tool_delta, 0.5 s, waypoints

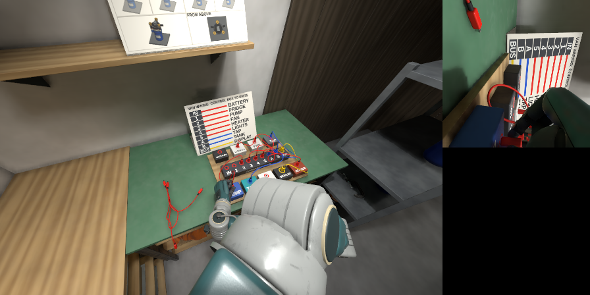R 46 645 314, 62 57 54, -57 -15 81, 0, tips 12 37 124, 17 57 127, 6 45 63, -10 43 56, -22 42 51. Base. Head -54 49. Camera 1521, 0 76 66, 100 0 0

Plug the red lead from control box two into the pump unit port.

R496500484501500499503t500497500i500502500m500500500r500500500l501499501 B500500500
